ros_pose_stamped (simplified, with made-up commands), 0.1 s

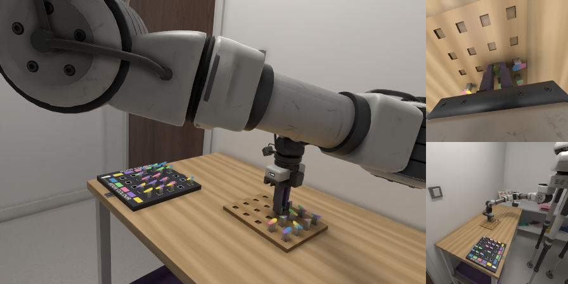R 751 90 31, 1 -1 -100, 100 -3 1, 14. Base. Camera 163 -272 382, 64 72 -27, 76 -64 9
pose: {position: {x: 0.7512, y: 0.0900, z: 0.0307}, orientation: {x: 0.717, y: 0.697, z: 0.000, w: 0.005}}
gripper: {position: 0.0137}
base: {forward: 0.0000, left: 0.0000, turn_left: 0.000}

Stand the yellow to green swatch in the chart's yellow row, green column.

pose: {position: {x: 0.7511, y: 0.0902, z: 0.0306}, orientation: {x: 0.717, y: 0.697, z: 0.000, w: 0.005}}
gripper: {position: 0.0086}
base: {forward: -0.0001, left: -0.0002, turn_left: 0.000}
